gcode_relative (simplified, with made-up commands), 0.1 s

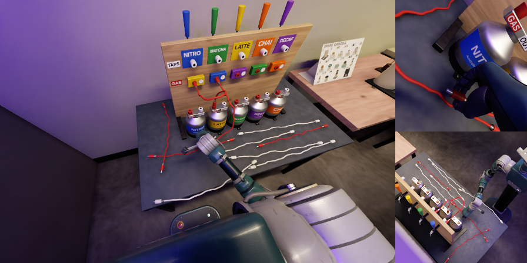R 462 -150 43, 0 -16 -99, 100 0 0, 12, tips 14 32 124, 24 59 126, 7 59 125, -10 43 56, -22 42 51. Base. Head -16 56. Camera 120 -23 719, 54 -15 -83, -28 -96 0

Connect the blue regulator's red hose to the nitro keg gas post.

G91 G1 X0.6 Y1.9 Z14.7 A-2.6 B-1.5 C-0.3 S0.0
M100 (thumb) -0.9 -1.0 0.0
